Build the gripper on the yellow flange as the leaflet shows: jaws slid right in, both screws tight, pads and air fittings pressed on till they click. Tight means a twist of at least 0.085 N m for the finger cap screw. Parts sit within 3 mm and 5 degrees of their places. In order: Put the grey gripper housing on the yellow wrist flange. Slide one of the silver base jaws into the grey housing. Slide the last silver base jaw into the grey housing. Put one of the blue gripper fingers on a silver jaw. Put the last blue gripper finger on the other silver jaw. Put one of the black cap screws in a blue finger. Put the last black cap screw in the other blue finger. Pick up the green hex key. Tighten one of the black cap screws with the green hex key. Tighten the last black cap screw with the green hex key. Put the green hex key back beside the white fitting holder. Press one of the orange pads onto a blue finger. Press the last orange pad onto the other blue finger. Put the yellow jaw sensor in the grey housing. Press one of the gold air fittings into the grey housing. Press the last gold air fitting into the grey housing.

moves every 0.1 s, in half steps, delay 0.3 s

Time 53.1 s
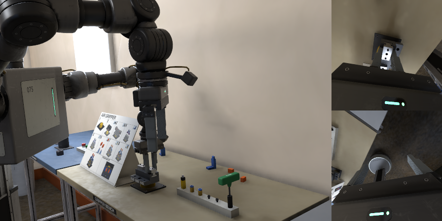C507 R493543439500600500485500401110e438470414 L479605584501600499419500441024e476511639

L500490500
L500480500
L501470502500498500504
L509452508497488499500e488462514
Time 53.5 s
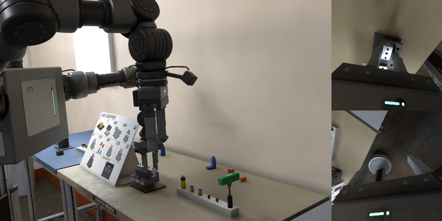C507 R493543439500600500485500401110e438470414 L479605584500600500419500441036e476510638

L522440516497474497507e479448527
L547450536493446492500e466456546
L570474556491422490500e460484559
L592494574490414488500
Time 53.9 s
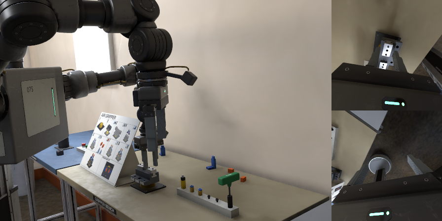C507 R493543439500600500485500401110e438470414 L479599584500600500421500439038e475507640

L606502584492418488500
L611506587496430489500
L613506586498438488500
L615504586501446489500
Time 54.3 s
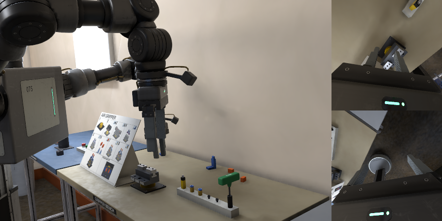C507 R493543439500600500485500401110e438470413 L491593593507600496454500411043e469502649

L615504588501450489500e503506497
L615506588501456491500e514504483
L615512586501458491500
L612520583501462491500
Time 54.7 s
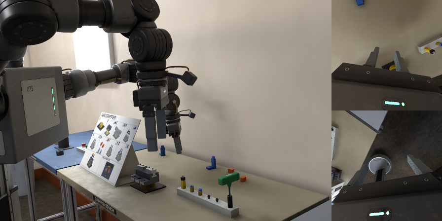C507 R493543439500600500485500401110e438470413 L512594610515599499495500400043e465505654

L605530576504466492500
L586538561503476495500
L564540543503484495500
L537532524
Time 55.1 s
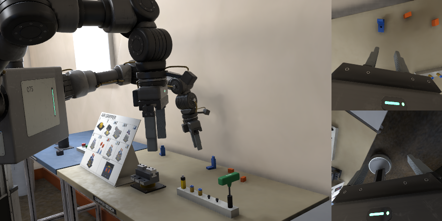C507 R493543439500600500485500401110e438470413 L533596626519598504523499403043e469507650

L520524511
L509514503
L504510501
hold
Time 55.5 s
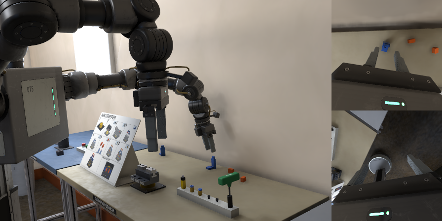C507 R494543439500600500485500401110e438470413 L547603636521598507535499406043e475514641

hold
hold
hold
L500514500
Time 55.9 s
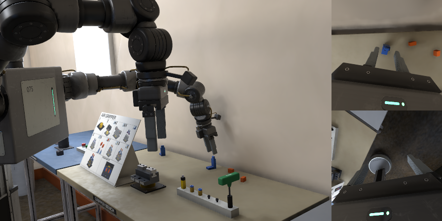C507 R493543439500600500485500401110e438470413 L548605636521597508535500406043e476515640

L500532500
L500556500
L500568500
L500568500e507538481
L500556500
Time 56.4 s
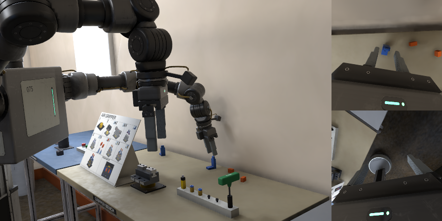C507 R493543439500600500485500401110e438470413 L548607636521597508535500406043e476517639

L499534498
L498518501500500500460
L500504500500500500460
L500502500500500500460
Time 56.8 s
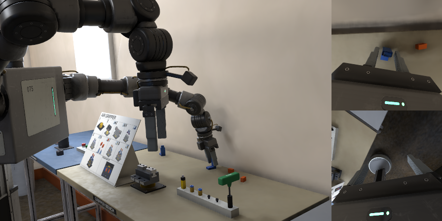C507 R494543439500600500485500401110e438470413 L548619636521597508535500406043e478524636

L500500500500500500465
hold
hold
L497496499500502500500
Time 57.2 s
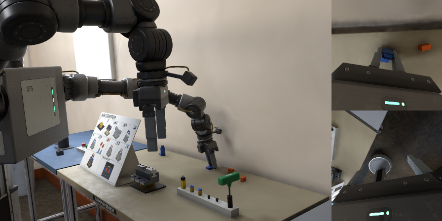C507 R493543439500600500485500401110e438470413 L548621636521597508535500406024e478526635

L493482492500514500500
L485464484500532500500
L472450469500562500500
L455448455500590500500
L445452446500606500500e467442556
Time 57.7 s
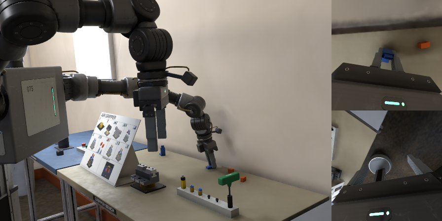C507 R494543439500600500485500401110e438470413 L547620635522597507530500405024e477525636

L440460443500612500500e470452545
L440464443499614503500e477466532
L440468443499614503500e481480527
L441470445498616501500e488486514
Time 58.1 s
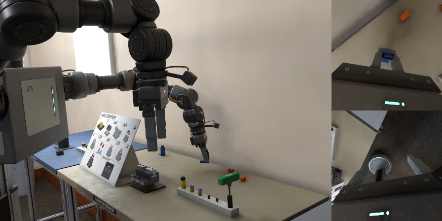C507 R493543439500600500485500401110e438470413 L539611627522597495473501404024e472515646

L439474446500616500500e497480503
L437474446500616500500e503482495
L437474446500614500500
L438478448501614502500
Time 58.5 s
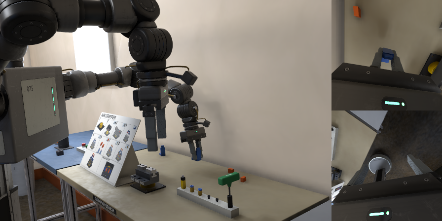C507 R493543439500600500485500401110e438470413 L528605617512597481415500448024e468510652

L438476450501614502500e518480471
L438478450501614502500e520474464
L437478453500614500500e521474460
L438478454500614500500e522476457
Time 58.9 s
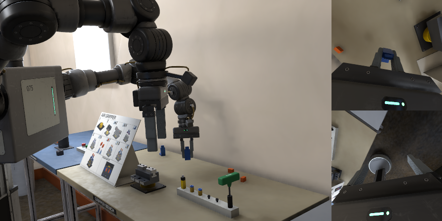C507 R493543439500600500485500401110e438470413 L516600607496598478402500520024e469506650

L440478456500614500500
L440482456500614500500
L441484458500614500500
L439484460501614502500
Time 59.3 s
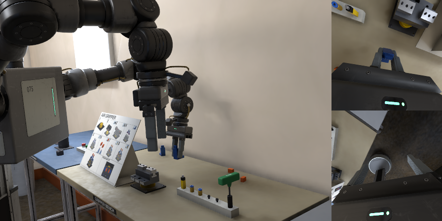C507 R493543439500600500485500401110e438470414 L505596598482598487441500581024e473501643

L440486462501614502500
L438488463500614500500e516462436
L437496467500610500500
L440506477500594500500
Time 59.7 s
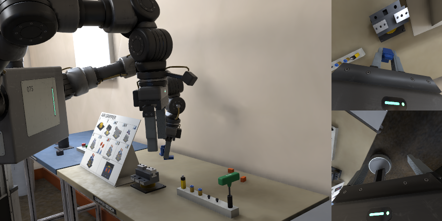C507 R493543439500600500485500401110e438470413 L493593590478597503512500599024e477496633

L446518489501574502500
L463522501501544502500
L478520509
L490514509
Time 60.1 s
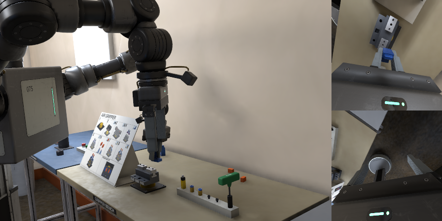C507 R493543439500600500485500401110e438470413 L482593584485597517572499569024e480490622

L495510506
hold
hold
hold
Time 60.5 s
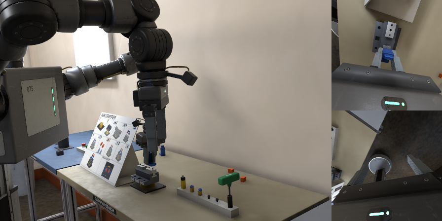C507 R493543439500600500485500401110e438470413 L478597585487597519581500559024e481492621

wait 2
L499502503
L499506503497500499500
L497508503
L499510503
L500510500500498500500
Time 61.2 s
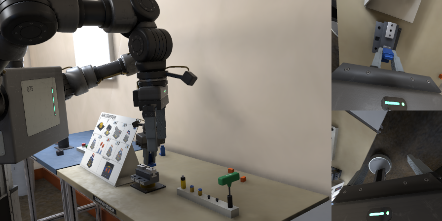C507 R493543439500600500485500401110e438470413 L478597586487597519581500559024e481493621

L500510500
L499510498
L500510500
L500508500
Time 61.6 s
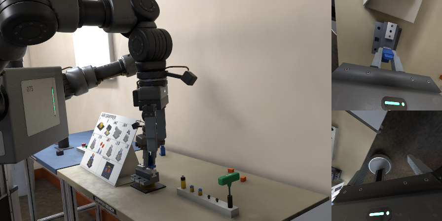C507 R493543439500600500485500401110e438470413 L478599586487598518581500559024e481494622

hold
hold
hold
hold
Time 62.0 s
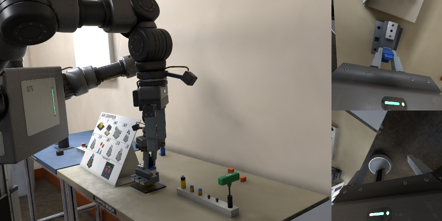C507 R493543439500600500485500401110e438470413 L478600586487598518580500560024e481496622

L500502500500500500514
L500502500500500500512
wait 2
L498498501
L498490501
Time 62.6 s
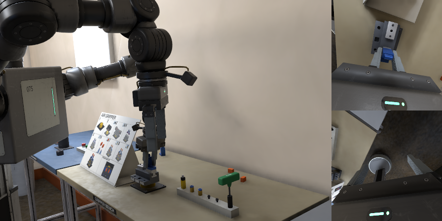C507 R493543439500600500485500401110e438470413 L478601586487597518580500560034e481496621

L500480500
L500464500
L500450500e487456504
L500438500
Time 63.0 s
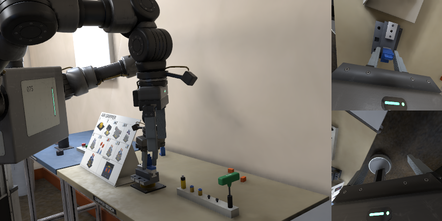C507 R493543439500600500485500401110e438470413 L478600586487598518580500560036e481495622

L503436503
L520436519500502500500
L544444541500504500504
L573466565
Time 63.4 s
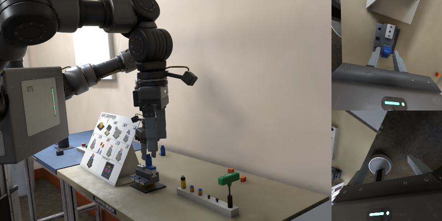C507 R493543439500600500485500401110e438470413 L478590586487598518580500560036e479488623

L592492587501504502500
L600516599501506502500e491514532
L597528604500508500500e496520526
L585532612499508498500
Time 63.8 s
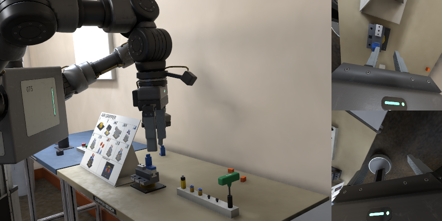C507 R493543439500600500485500401110e438470413 L487581594487598518581500558040e474482629

L568532623501508497500e491542547
L545530632501508497500e482542558
L524528639502508499500e474538565
L507524642502508499500e462538575
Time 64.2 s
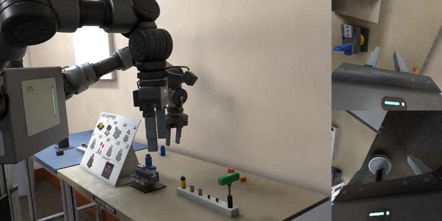C507 R494543439500600500485500401110e438470413 L504586614487598518584501555040e473485635

L492522643502508499504e455534577
L479522643501508497500e448530577
L473518642501508497500e442530577
L468516640502508499500e440530571
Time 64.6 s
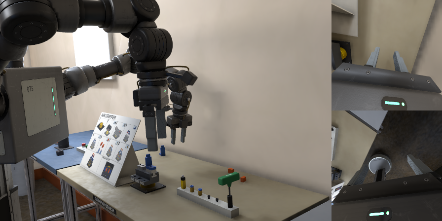C507 R493543439500600500485500401110e438470413 L508591640488598519586501550040e469493646

L466516638500508500500e442534564
L461514638500508500500e443532558
L459512636502508499500
L451514632502508499500e443528547
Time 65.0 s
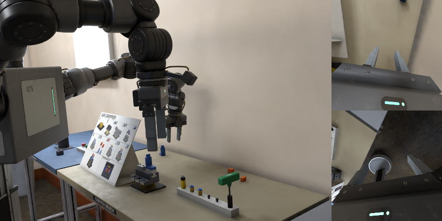C507 R493543439500600500485500401110e438470413 L503594667490598519589500546044e458499661

L449518627502508499500e448532541
L457530604502506499500
L469540577502506499500
L484536543e494526506
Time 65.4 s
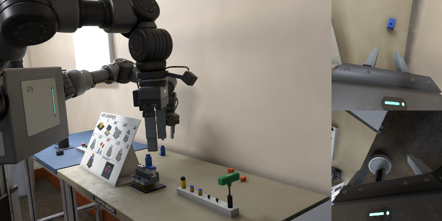C507 R493543439500600500485500401110e438470413 L495597692491598520591500541044e448504671

L492524521e497520503
L498512507500500500500
L497508503
hold
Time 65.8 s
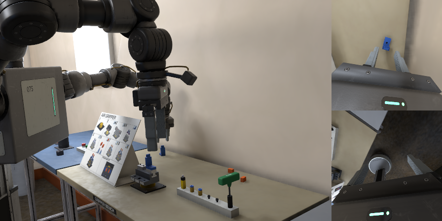C507 R493543439500600500485500401110e438470413 L489604706491597521593500538044e443510675

hold
hold
hold
L498512501500510500500
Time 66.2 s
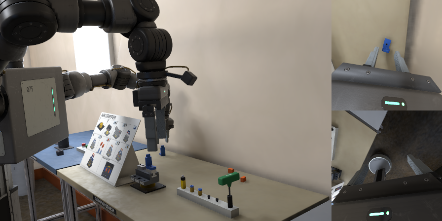C507 R493543439500600500485500401110e438470413 L489605707491598520593500538044e443512675

Re500498500 L497526503500518500500e490518507
L497550503500516500500
L501566502
L500570500
L500558500
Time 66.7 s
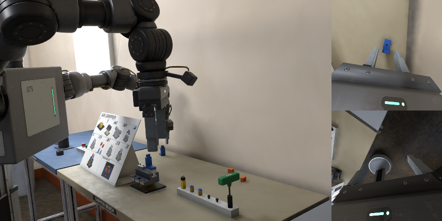C507 R493543439500600500485500401110e438470414 L489608707493597521595500531044e442513675

L499536498
L500518500501500497460
L500504500501500497460
L500500500500500500460
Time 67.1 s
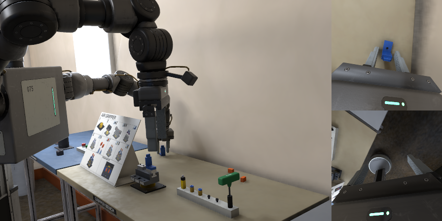C507 R494543439500600500485500401110e438470413 L489620707493597521595501530044e445519673

hold
L500500500500500500472
L500500500
L499496498
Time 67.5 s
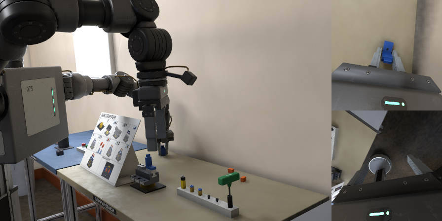C507 R493543439500600500485500401110e438470413 L489622707493597521595500530024e445521673

L502480493
L507460483500498500500
L518438457500496500500
L527424431501492502500
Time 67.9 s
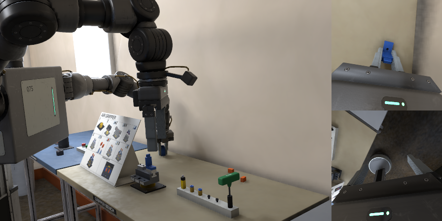C507 R493543439500600500485500401110e438470413 L489621707494597522595500530024e445520673

L537426405501492502500
L543440390501490502500
L546458379498490501500
L549468376498490501500
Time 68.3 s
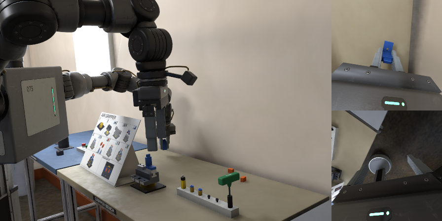C507 R493543439500600500485500401110e438470414 L492610698493597521594499533024e444515674

L547476374498490501500
L544480371501490502500e565474440
L537482369501488502500e562468437
L530480367500488500500e559464434
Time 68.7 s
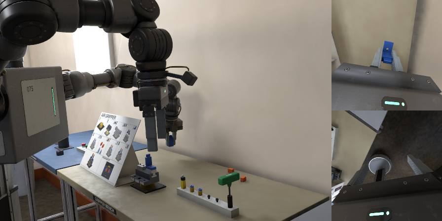C507 R493543439500600500485500401110e438470413 L501602676492597521592500539024e451511669

L515478366498488501500e550470438
L498478365498488501500e542464441
L477478371500488500500e531462451
L458478373500488500500e524458455
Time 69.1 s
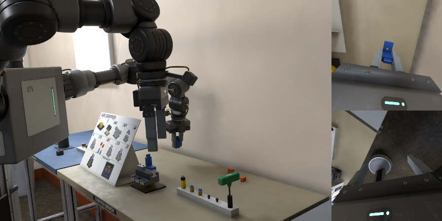C507 R494543439500600500485500401110e438470414 L508598651490597520589500546024e463506657

L436478382498488501500e516462464
L421480388498488501500e511472474
L411480396498490501500e509480476
L408484401499492503500e515470460
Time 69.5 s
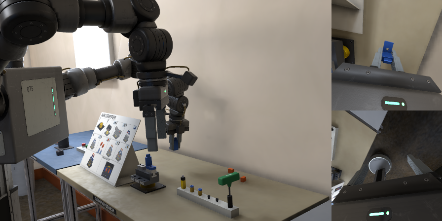C507 R493543439500600500485500401110e438470414 L504594626489597520585499553024e470499647

L404488408499494503500e517468453
L402496413
L415514430
L438532448
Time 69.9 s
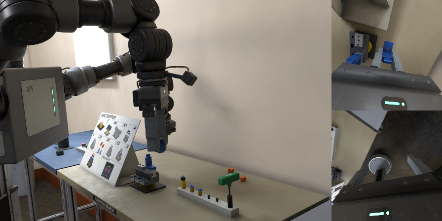C507 R493543439500600500485500401110e438470414 L487591607488597519582499558024e472493641

L465536475
L484526495
L492516507
L494510506
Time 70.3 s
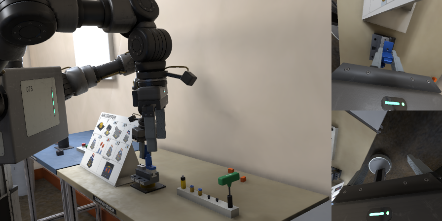C507 R493543439500600500485500401110e438470414 L473594594487597518581500559024e476492633

hold
hold
hold
hold
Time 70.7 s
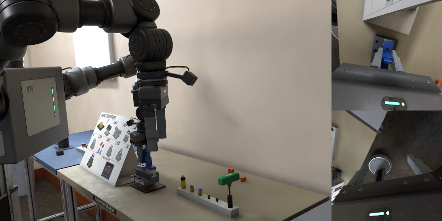C507 R493543439500600500485500401110e438470414 L471597595487597518581500559024e477496633

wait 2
L498502501
L498506501502498499500
L499510503
L501510502
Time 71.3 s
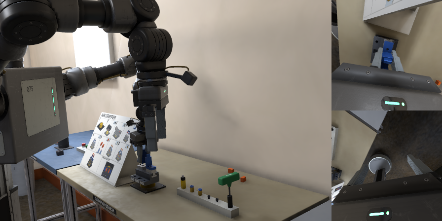C507 R493543439500600500485500401110e438470414 L471597595487597518581500559024e477496633

L500510500
L498510501
L498512501
L500512500
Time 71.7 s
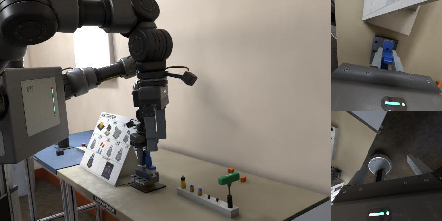C507 R493543439500600500485500401110e438470413 L471599595487597519581500559024e478497632

hold
hold
hold
L502502499498500501514
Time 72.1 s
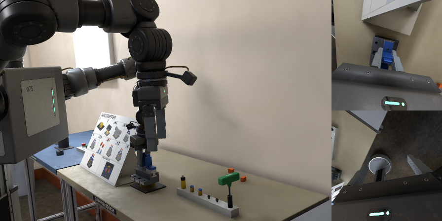C507 R493543439500600500485500401110e438470414 L471601595487597519580500559024e478499632

L500502500498500501512
hold
L499500498
L499496498
L499490498
L500480500
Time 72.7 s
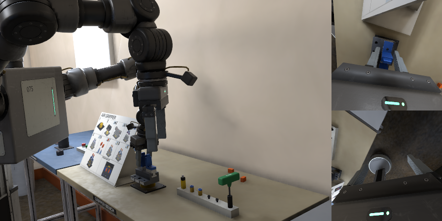C507 R493543439500600500485500401110e438470413 L471601595486597518580500559036e478499633

L500466500
L500450500500500500496
L500432500e481444506
L503420495500496500500
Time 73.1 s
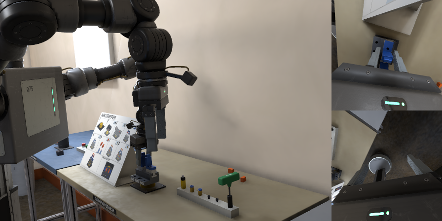C507 R493543439500600500485500401110e438470413 L471599595487597518581500559036e478498633

L521430473499474498500
L544452446497446497500
L563486428496416495500
L574508421496396493497
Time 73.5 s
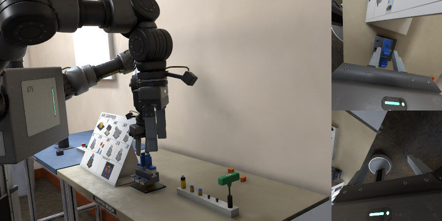C507 R493543439500600500485500401110e438470414 L471588595487598518580500560032e474488634

L579520417498386492507e527530464
L579522419497382490500e525534461
L579520419499382490500e525532459
L580522421501384489500
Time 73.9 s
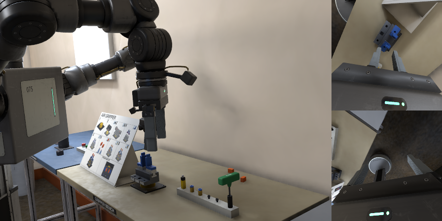C507 R493543439500600500485500401110e438470414 L481583583483598509544499590029e476487630

L582520420503384489500
L582522420505382490503
L583522422506382492500
L581522423508384493494
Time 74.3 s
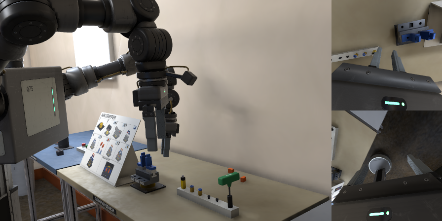C507 R493543439500600500485500401110e438470413 L496586568487599497470499595029e481493622

L579522425508384493500e517534394
L577526426509386495493e510522377
L576542428510392497500e503534369
L567562433508408500500
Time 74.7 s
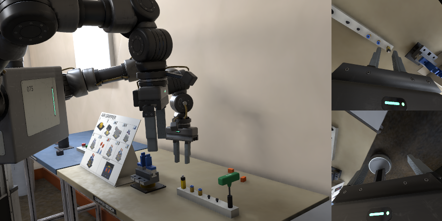C507 R493543439500600500485500401110e438470413 L512590553496600494412499547032e486501607

L547574450506438498500
L530572470503466497500
L517554486
L508532493
